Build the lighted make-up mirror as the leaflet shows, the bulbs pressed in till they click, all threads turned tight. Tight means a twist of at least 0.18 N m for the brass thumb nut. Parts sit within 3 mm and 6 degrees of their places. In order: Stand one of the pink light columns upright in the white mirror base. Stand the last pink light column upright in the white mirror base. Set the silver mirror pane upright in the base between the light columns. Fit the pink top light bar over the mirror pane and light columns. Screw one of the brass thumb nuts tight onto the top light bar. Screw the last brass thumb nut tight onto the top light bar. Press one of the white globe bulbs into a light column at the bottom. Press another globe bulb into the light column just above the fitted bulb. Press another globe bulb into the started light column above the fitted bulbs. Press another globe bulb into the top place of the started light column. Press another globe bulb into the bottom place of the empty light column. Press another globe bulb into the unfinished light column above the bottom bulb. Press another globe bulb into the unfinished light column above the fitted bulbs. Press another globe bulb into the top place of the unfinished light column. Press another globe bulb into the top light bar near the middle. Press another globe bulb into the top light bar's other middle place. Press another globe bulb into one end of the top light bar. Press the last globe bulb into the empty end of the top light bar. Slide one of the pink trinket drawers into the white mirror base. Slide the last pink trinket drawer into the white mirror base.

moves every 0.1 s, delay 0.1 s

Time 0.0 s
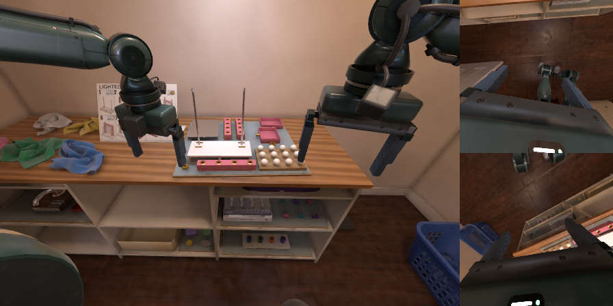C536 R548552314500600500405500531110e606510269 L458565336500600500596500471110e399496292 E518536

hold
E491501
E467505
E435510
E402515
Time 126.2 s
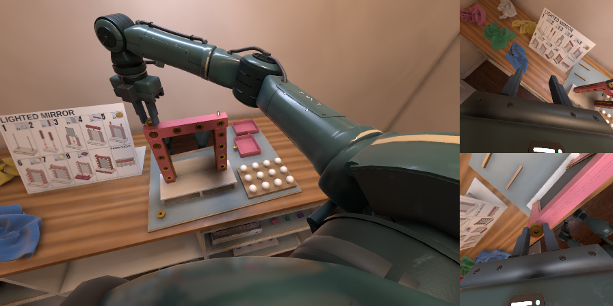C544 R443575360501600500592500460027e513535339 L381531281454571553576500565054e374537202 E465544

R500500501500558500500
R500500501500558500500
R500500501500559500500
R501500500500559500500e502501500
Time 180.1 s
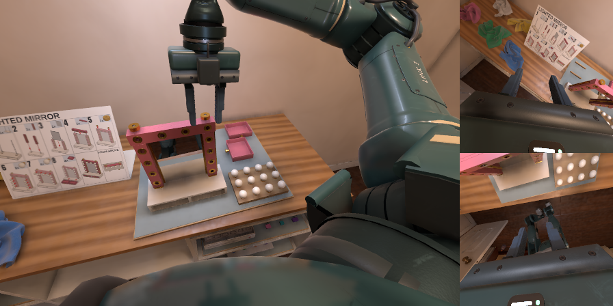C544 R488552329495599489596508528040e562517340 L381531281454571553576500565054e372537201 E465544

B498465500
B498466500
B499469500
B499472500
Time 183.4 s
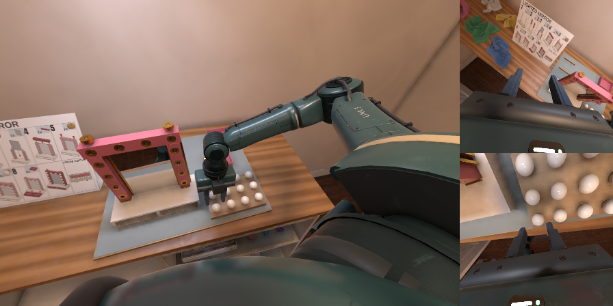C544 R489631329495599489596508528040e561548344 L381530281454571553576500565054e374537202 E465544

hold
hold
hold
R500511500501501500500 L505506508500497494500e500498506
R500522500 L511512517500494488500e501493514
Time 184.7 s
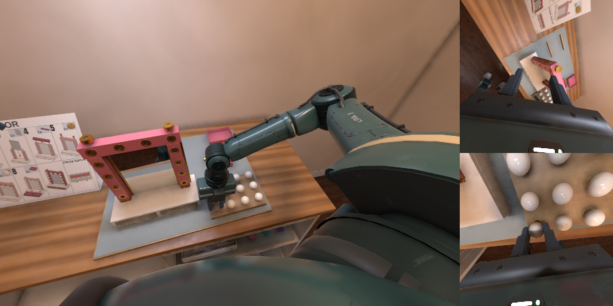C544 R488637329494599491596509528027e560551343 L400550309494593537531467589054e378536229 E465544

R472473504520495514500 L527526540489482476500
R462482503525494517500 L527525540487482477500
R454488500527494517500 L527525539486482478500
R451492498528494516500 L524526537485483480500
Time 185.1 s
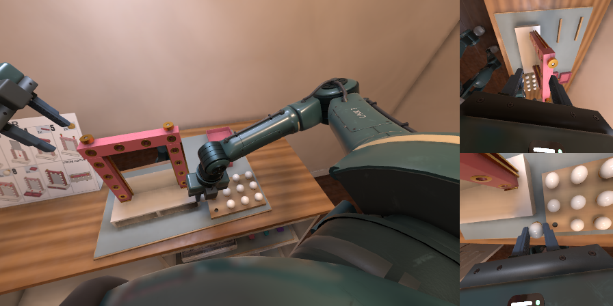C544 R476625330475595517591517538027e558549344 L412561327521595522494479597054e388541247 E465544

R447495495529495516500 L518529528488487485500
R445497493530496516500 L511531517493492491500
R444501491530496514500 L504526507498496496500
R443504490531497513500e437531476 L500519502500499499460
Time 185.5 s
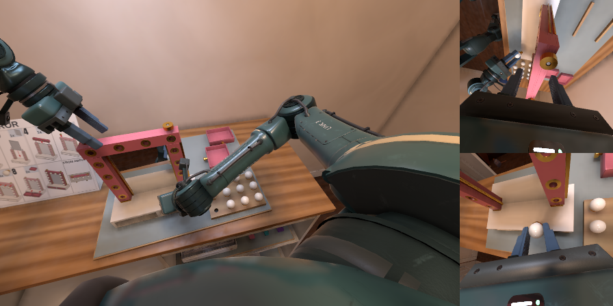C544 R453623328451571551583519553027e537560342 L420574339539591511472500596054e400544260 E465544

R445508489531499513500e437532467 L499510500500500500460
R447511488531499512500e441532459 L499504500500500500460
R452512492528500510500 L500501500501500501460
R457511499524501508500 L500500500500500501466
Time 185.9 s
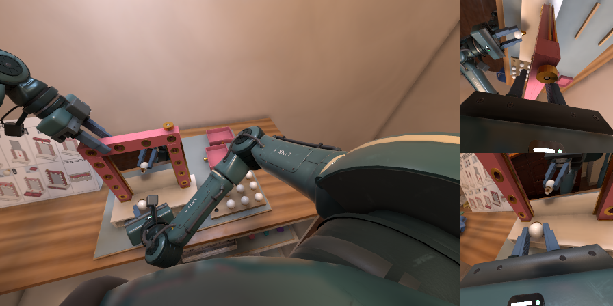C544 R429626323439531573578508562027e511573329 L420579340540591511471501596034e401547260 E465544

R469508507515500505500 L501503499500500500500
R481505512506500501500 L502506499
R492503511 L502510499
L503513500
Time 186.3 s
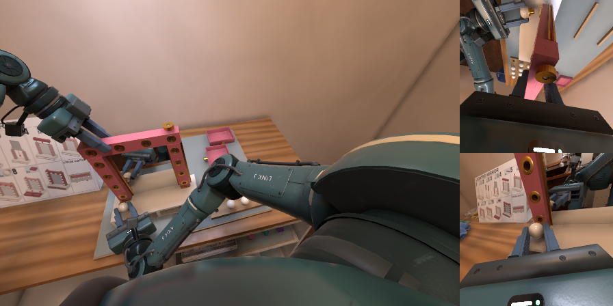C544 R415629324437508578578501563027e500580316 L420580340540591512471501596031e401547260 E465544

R500500502
R500501502500500500500
hold
hold
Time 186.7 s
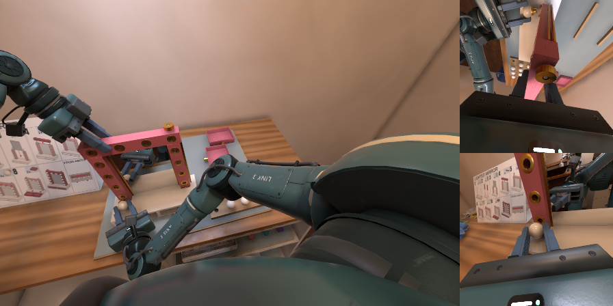C544 R414629325437508578578500563027e499580316 L420580340540591512471500596031e401547261 E465544

hold
hold
hold
R499500501
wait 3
R498501506
R496501510
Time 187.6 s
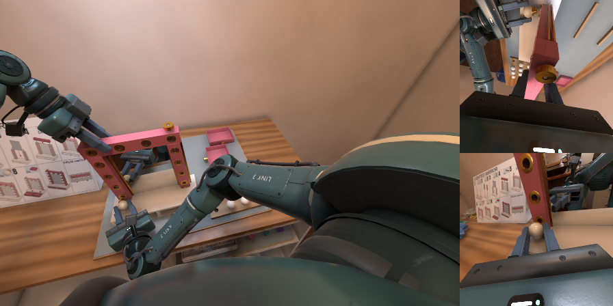C544 R414629326437508578578500563027e499580316 L420580340540591512471500596031e401547261 E465544

R498501509
R501501506
R503500504
R504500505500501500500
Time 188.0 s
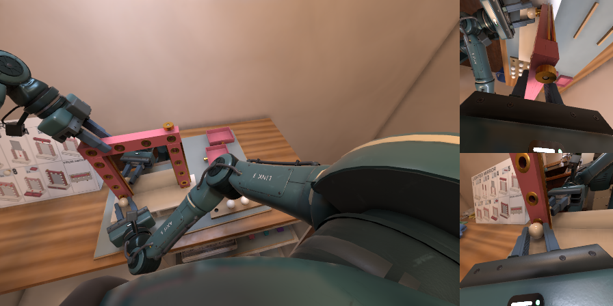C544 R413630328437508577578500563027e500580316 L420580340540591512471500596031e401547261 E465544

R502501503500506500500
R500501504500512500500
R498501504500516500500
R497501503500517500500
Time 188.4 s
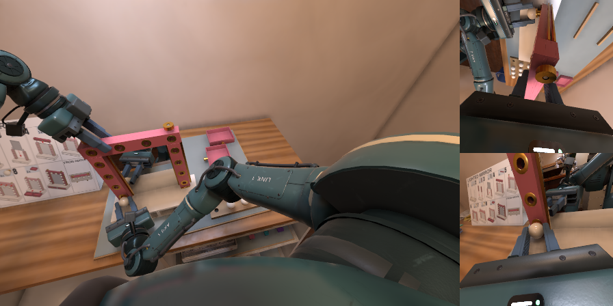C544 R413629329443508582582501557027e498581314 L420580340540591512471500596031e401547261 E465544

R497501503500514500500
R497501503500510499500
R497501506499506499500
R497501510
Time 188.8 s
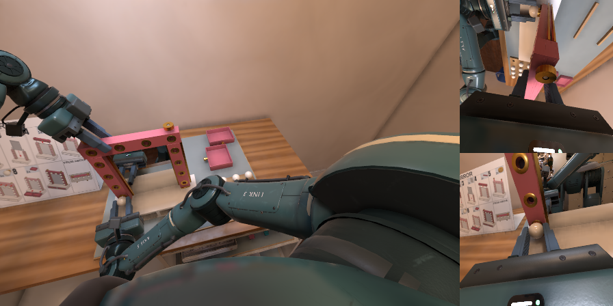C544 R412629330462508592592500539027e492584302 L420580340540591512471500596031e401547261 E465544

R497501512
R496500515
R496500516
L503513499
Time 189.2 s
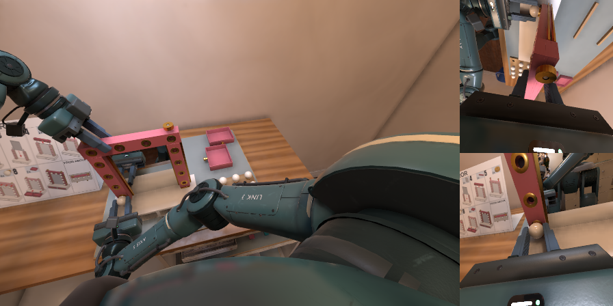C544 R411630331463509593593500537027e491584301 L420580341540591512471500596031e401548261 E465544

hold
hold
R498501507
R500501501
R500501498
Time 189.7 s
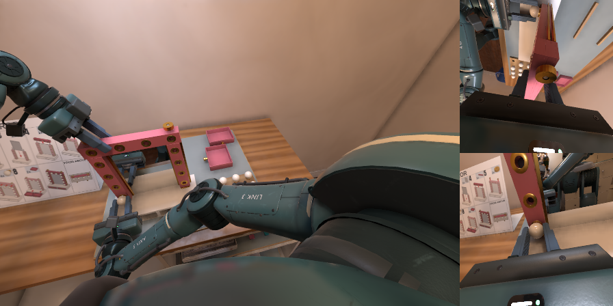C544 R412629331464509593593500537027e491584302 L420580340540591512471500596031e401548261 E465544

R500501497
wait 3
R500501497501499500513
hold
hold
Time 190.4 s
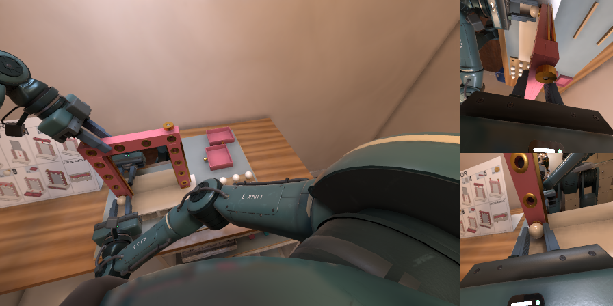C544 R412629330464508593593500537029e491584301 L420580340540591512471500596031e401548260 E465544

hold
R502500495e499497502
R506499485499500500500
R513497484495500499500
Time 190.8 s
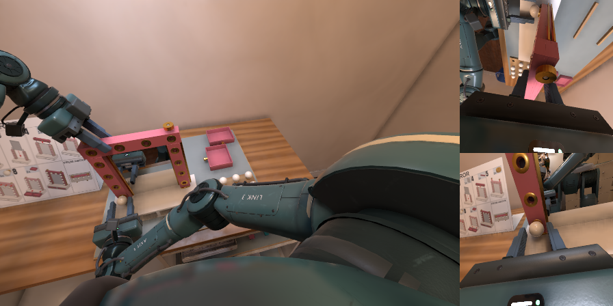C544 R412629329463508592593500537040e491584301 L420580340540591512471500596031e401548260 E465544

R524495491489500497500
R532493500484499496500
R540493509479499495500
R546494517474499493500
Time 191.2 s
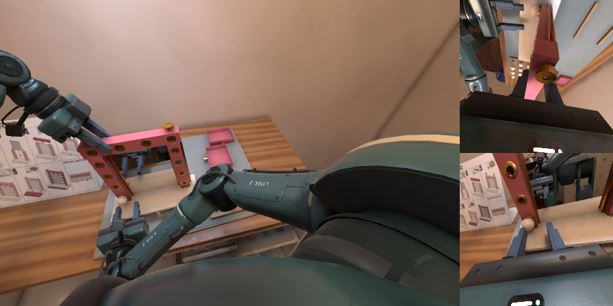C544 R422627324463523590592502538040e498582313 L420580340540591512471500596031e401548260 E465544

R553495519470499492500
R558497516468499491500e567478543
R563500513467499490500e571476534
R564503510466500490500e573476524
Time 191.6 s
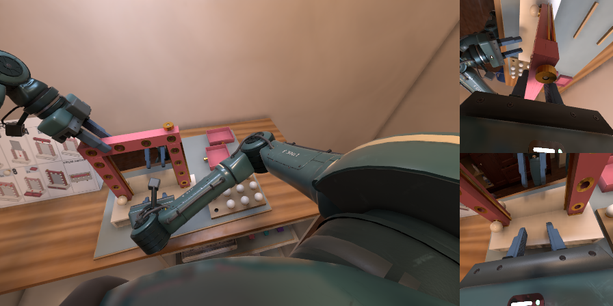C544 R445625331467562571592507537040e523574334 L420579340540591512471500596031e401548260 E465544

R561507509465501490500
R556509510465501489500
R547509513467500489500
R538509515469500489500
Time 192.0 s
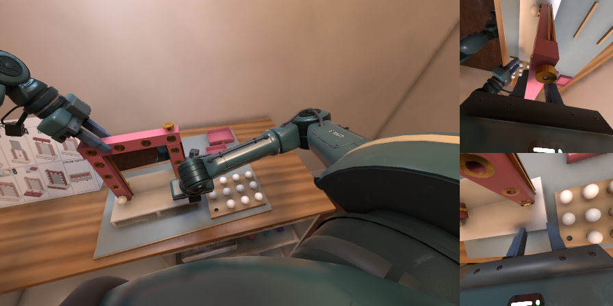C544 R471628335480593530594510532040e553564341 L420579340540591512471500596031e401548260 E465544

R527508515474501491500
R517506512482501494500
R509503507490500496500
R503502503496500498500
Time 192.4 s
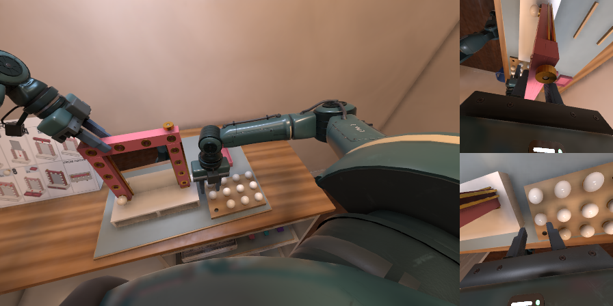C544 R484631341493600493596509528040e561560341 L420579340540591512471500596031e401548260 E465544

hold
hold
hold
R500512500
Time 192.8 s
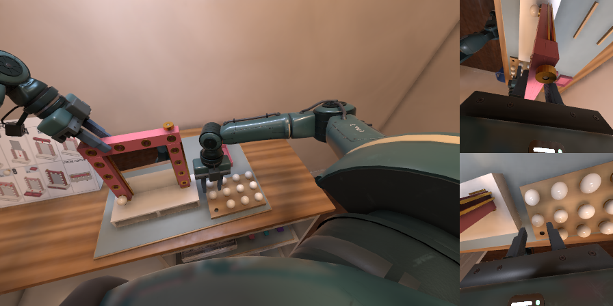C544 R485631342495599490596508528040e561560341 L420579340540591512471500596031e401548260 E465544

R500523500
R500525500
R500521501500500500460
R500513501
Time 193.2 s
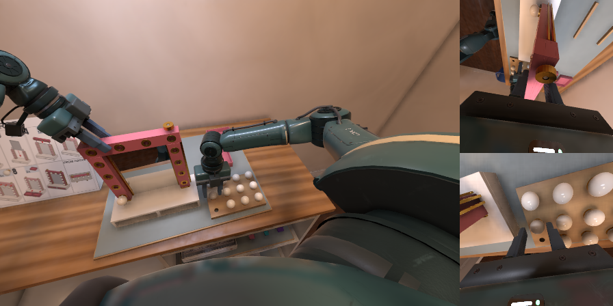C544 R485639341495599490596508528040e559563341 L420579340540591512471500596031e401548260 E465544

hold
hold
R500499501
R500490501
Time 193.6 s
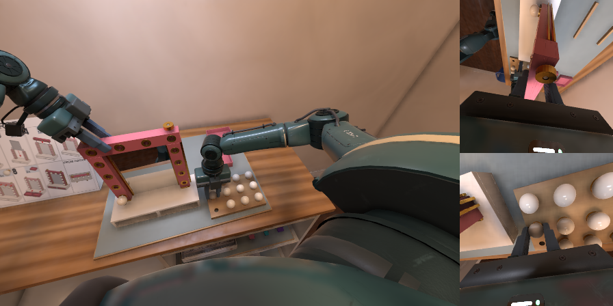C544 R485642342495599490596508528028e559564340 L420579340540591512471500596031e401548260 E465544

R498480500501500501500
R490472497506499505500
R480469494512497509500
R469475491519495513500
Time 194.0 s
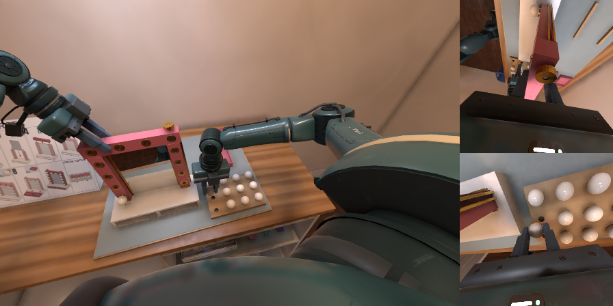C544 R482632341490599496595511530028e561562341 L420579340540591512471500596031e401548260 E465544

R460483489524494516500
R455488487527494517500
R454489486528495517500
R452489486529495516500
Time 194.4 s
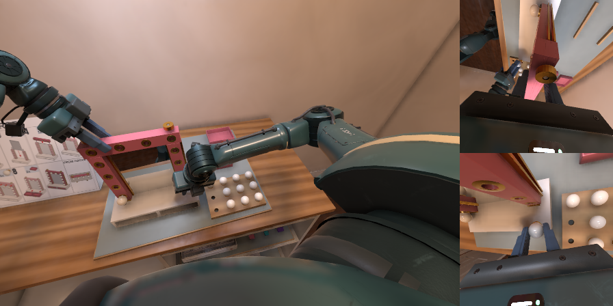C544 R464624335466589530588519544028e556563341 L420579340540591512471500596031e401548260 E465544

R451490486529495515500
R449490486530496515500e451523487
R450491486531498514500e447522482
R450492486531499513500
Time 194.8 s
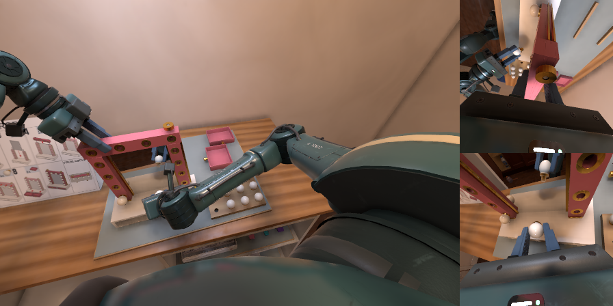C544 R443620328445559560580516557028e537574337 L420580340540591512471500596031e401548260 E465544

R451493486531499512500
R453494490528500510500
R457496496524500509500
R467499506515500505500
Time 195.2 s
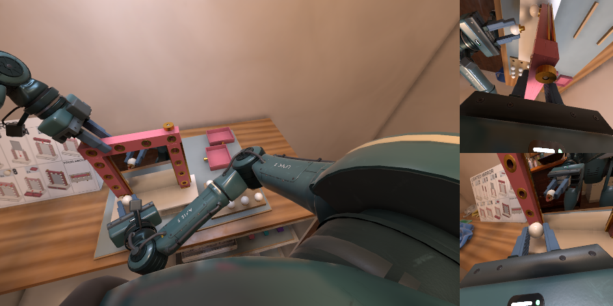C544 R422616322438518577578504562028e514582325 L420580340540591512471500596031e401548260 E465544

R480501513506500502500
R491501512
hold
hold
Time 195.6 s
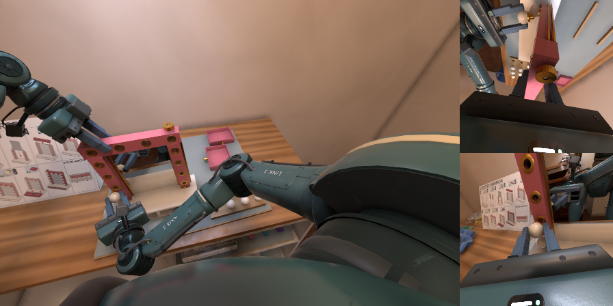C544 R414616325437508578578501563028e507583320 L420580340540591512471500596031e401548260 E465544

hold
hold
R498502508500500499500
R497503513
R498502511500500499500
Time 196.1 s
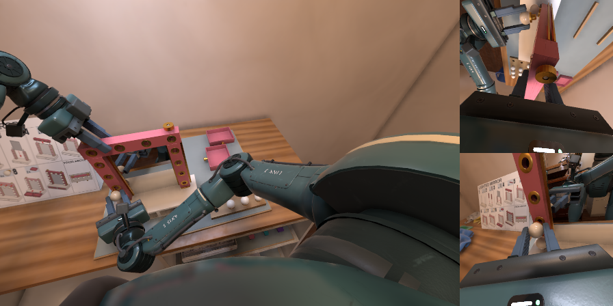C544 R414617327438508578578500563028e507582320 L420580340540591512471500596031e401548260 E465544

R501501506
R503501505
R504501505500501500500
R503501504500507500500
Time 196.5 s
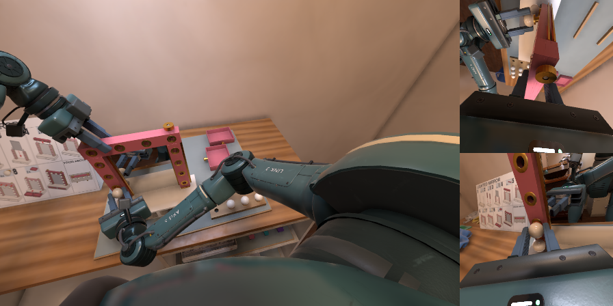C544 R414617329437509577577500563028e508582321 L420580340540591512471500596031e401548260 E465544

R501501504500513500500
R499501504501517500500
R498501505501517500500
R497501505500514500500
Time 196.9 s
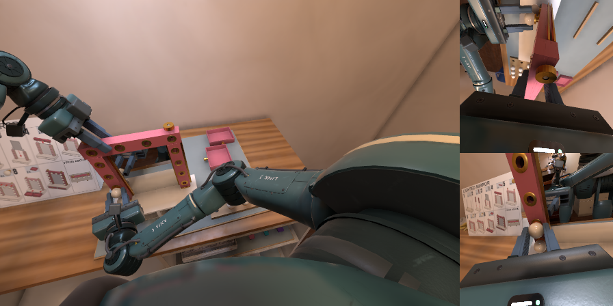C544 R413617329451508587587500549028e503584315 L420580340540591512471500596031e401548261 E465544

R497501504500511499500
R498501507
R498502510499502500500
R497501514
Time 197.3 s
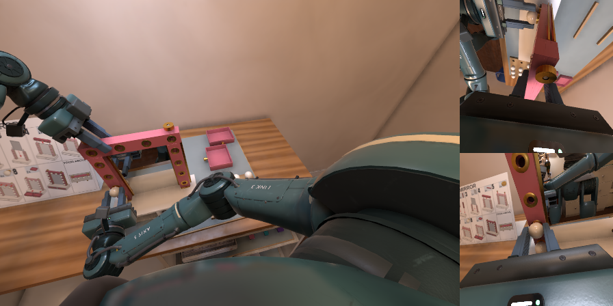C544 R412617330463508592593499537027e496585308 L420580340540591513471500596031e401548261 E465544

R497501517
R496501517
hold
hold
R499502509e499496505
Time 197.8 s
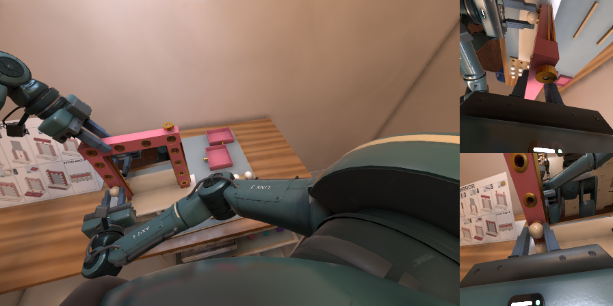C544 R411617331464509593593500536027e496585308 L420580341540591513471500596031e401548261 E465544

R501502502
R501502500
R501502499
hold
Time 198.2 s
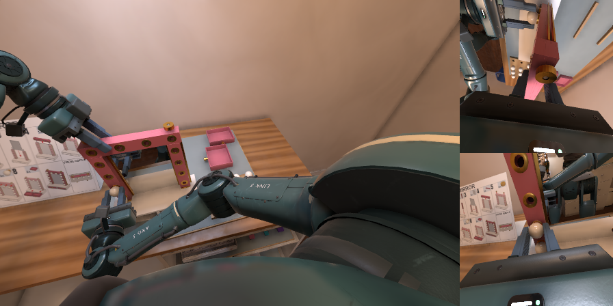C544 R412617330464508593593500536027e496584308 L420579340540591513471500596031e401548260 E465544

hold
hold
R501502499500499500513
hold
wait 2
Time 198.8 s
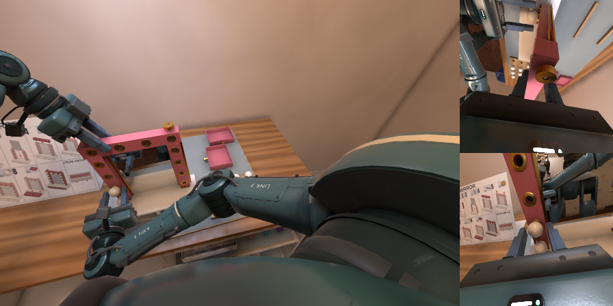C544 R412617330463508593593500537040e496584308 L420579340540591513471500596031e401548260 E465544

R502500495
R505499486
R515500481496500498500
R528503481490500497500
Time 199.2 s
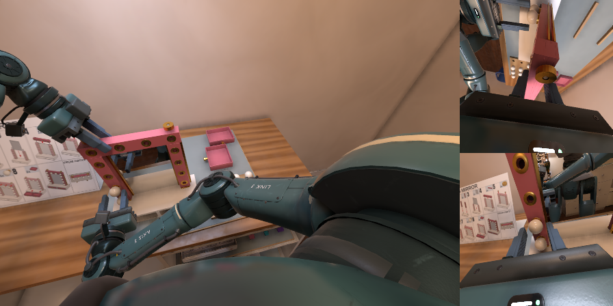C544 R414616326463509592593500537040e496585308 L420579340540591513471500596031e401548260 E465544

R541508490482500495500
R551512502474499493500
R558514511470499492500
R559513512470499492500
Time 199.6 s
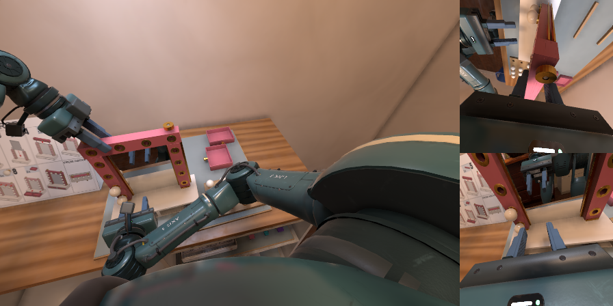C544 R433620323464540584592504538040e510587318 L420579340540591513471500596031e401548260 E465544

R558513510470499492500e562492527
R558512510470500492500
R558512510470501491500
R558511508470501490500
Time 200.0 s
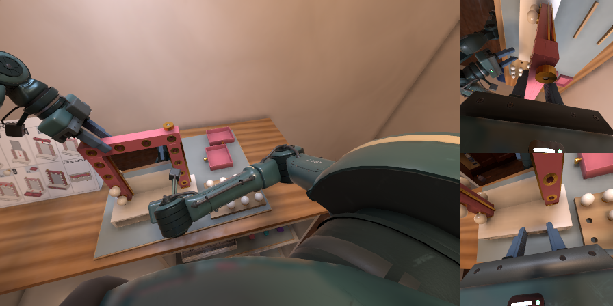C544 R459625328471576557593509536040e538585330 L420580340540591513471500596031e401548260 E465544

R559510508470500490500
R559509508470500490500
R556508507471501491500
R550506506474501491500
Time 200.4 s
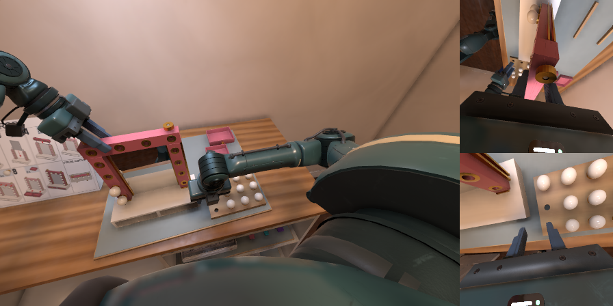C544 R485629331485597518594509531040e564575334 L420580340540591513471500596031e401548260 E465544

R539504504480501492500
R528503503485501495500
R517502502491500497500
hold
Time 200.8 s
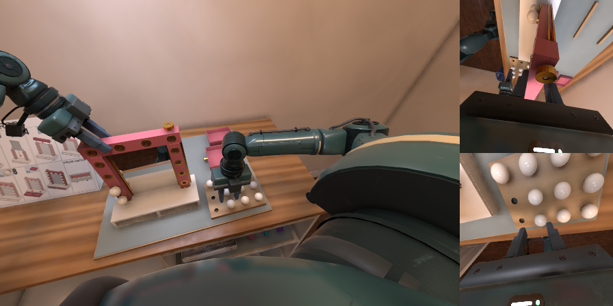C544 R500631333494599491596508528040e577567333 L420580340540591513471500596031e401548260 E465544

hold
hold
R500501501
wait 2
R500508501
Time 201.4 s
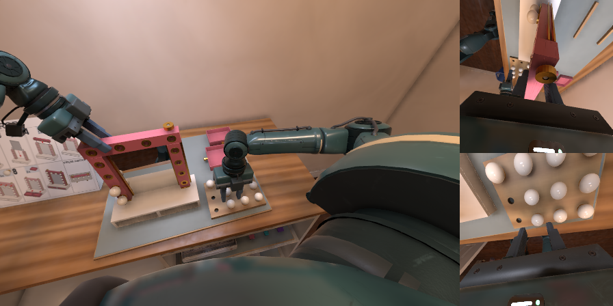C544 R501631333495599490596508528040e578566333 L420580340540591513471500596031e401548260 E465544

R500515501
R500520500
R500521500
R500518500499501500500
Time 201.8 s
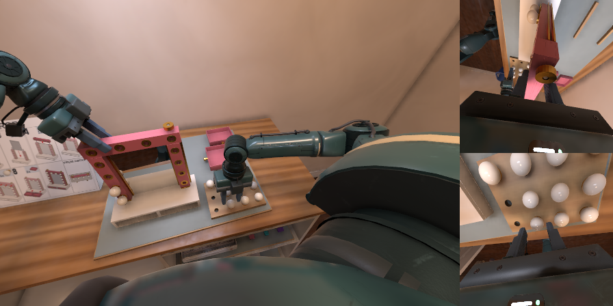C544 R501636333495599490596508528040e578568332 L420580340540591513471500596031e401548260 E465544

R500513501499501499460
R500508501500500500500
hold
hold
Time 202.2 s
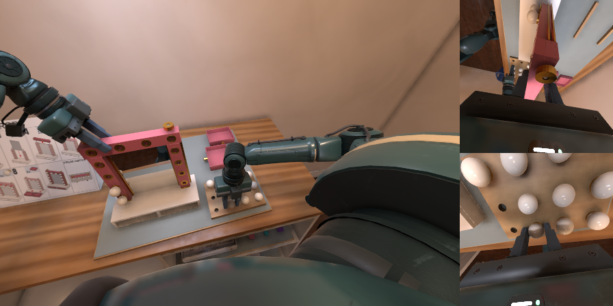C544 R501642333495599489596508527029e577570331 L420580340540591513471500596031e401548260 E465544

R499499501
R499490500
R497479500501500500500
R485471499506498504500
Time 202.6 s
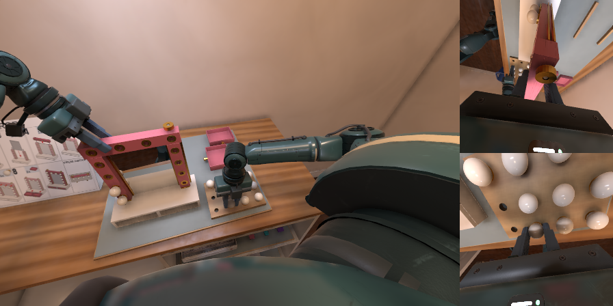C544 R501640333495599489596508527028e577570331 L420580340540591513471500596031e401548260 E465544

R469469498513496509500
R453475496520495514500
R444482494525494517500
R440483493527494518500
